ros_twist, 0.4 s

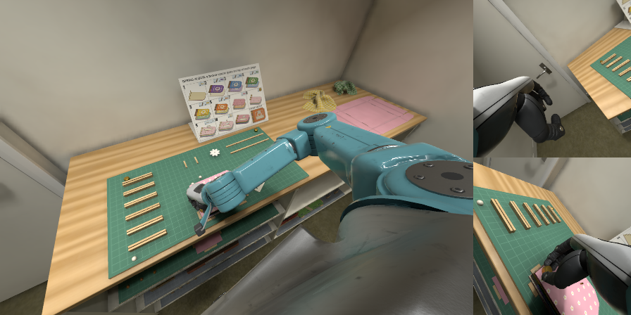R 392 -110 58, 0 1 -100, 98 19 0, 11, tips 15 33 124, 24 59 125, 6 60 125. L 362 417 407, 0 0 -100, -100 0 0, 13, tips 17 -27 107, 17 -67 108, 6 -44 74. Base. Head -37 47. Camera 122 -48 571, 54 -41 -73, -60 -80 0

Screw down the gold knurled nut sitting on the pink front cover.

right_twist: {linear: {x: -0.003, y: 0.000, z: 0.000}, angular: {x: 0.01, y: 0.00, z: -1.23}}
right_gripper: {position: 0.000}
right_thumb: {thumb_x: 0.000, thumb_y: 0.000, thumb_z: 0.000}
right_index: {index_x: 0.001, index_y: -0.003, index_z: -0.002}
right_middle: {middle_x: 0.000, middle_y: 0.000, middle_z: 0.000}
left_twist: {linear: {x: 0.000, y: 0.000, z: 0.000}, angular: {x: 0.00, y: 0.00, z: 0.00}}
left_gripper: {position: 0.013}
left_thumb: {thumb_x: 0.000, thumb_y: 0.000, thumb_z: 0.000}
left_index: {index_x: 0.000, index_y: 0.000, index_z: 0.000}
left_middle: {middle_x: 0.000, middle_y: 0.000, middle_z: 0.000}
cmd_vel: {linear: {x: 0.000, y: 0.000}, angular: {z: 0.000}}
head: {pan: 0.00, tilt: 0.00}
